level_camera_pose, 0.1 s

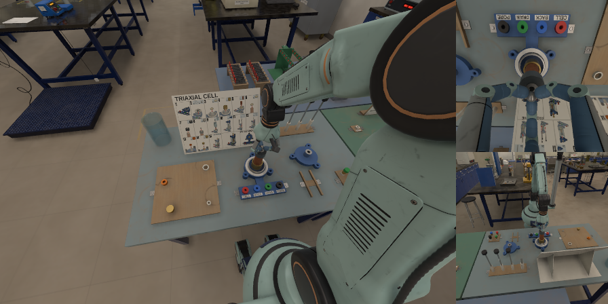R 140 516 376, 0 100 0, -94 0 35, 11, tips 0 -15 131, 12 7 131, -11 6 131. Base. Camera 683, 0 82 57, 100 0 0
R535629344500600500406500535011t500500500i500500500m500500500 B500500500

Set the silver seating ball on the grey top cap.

R535630344500600500406500535000t500505497i493496496m507497495
